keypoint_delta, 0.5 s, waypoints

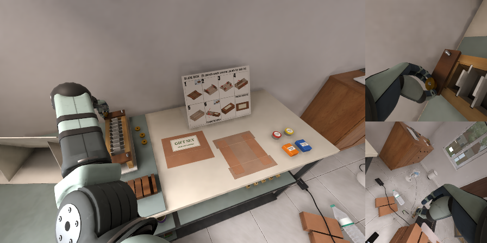R 738 468 103, 10 99 3, 93 -10 36, 6, tips 13 26 105, 13 52 106, 5 37 62, -8 34 55. L -423 572 628, -2 100 -1, 5 -1 -100, 24, tips 10 -21 104, 21 -59 105, 5 -56 105, -8 -36 47. Base. Head 42 45. Camera 683, 0 71 71, 100 0 0

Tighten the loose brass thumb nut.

R500500500496501498505500502t500499499i500501499m500500499r500500499 L502500500501500488499500512t502505501i499495500m500492500r500502508 B500500500 E500500
